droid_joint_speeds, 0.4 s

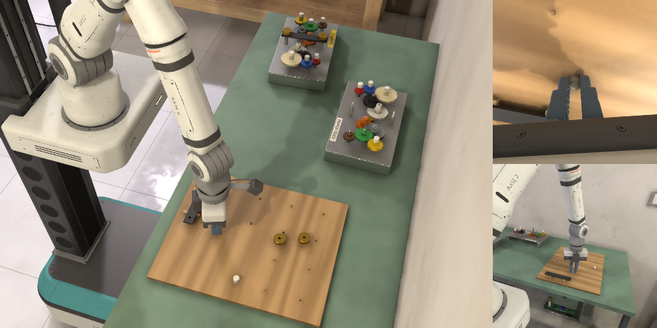R joints 27 33 125 1 22 -48, 439 -189 878, 1 0 -100, 35 -94 0, 12. Torso joints 544. Base. Camera 714 -822 1893, -20 62 -76, 95 31 0

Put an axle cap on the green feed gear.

[-0.24, -0.24, -0.08, -0.01, 0.33, 0.25, 1.00, -0.001, 0.000, 0.000, 0.000]
